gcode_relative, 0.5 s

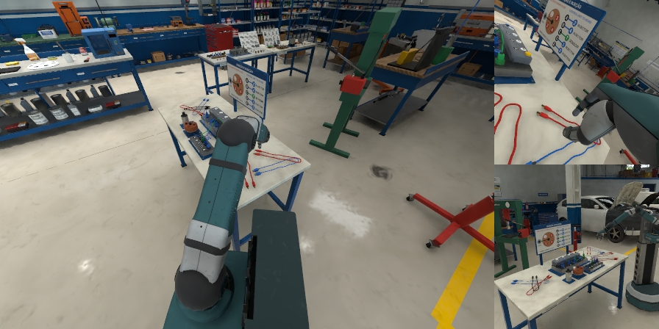R -66 -716 994, 8 -21 -97, -35 -92 17, 15, tips 15 26 125, 16 68 125, 7 43 74. Base. Head -85 45. Camera -54 92 1628, 6 -71 -71, -100 -9 0

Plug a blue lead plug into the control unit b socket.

G91 G1 X-0.8 Y-0.1 Z-0.1
M100 (base) -91.2 -4.9 6.3
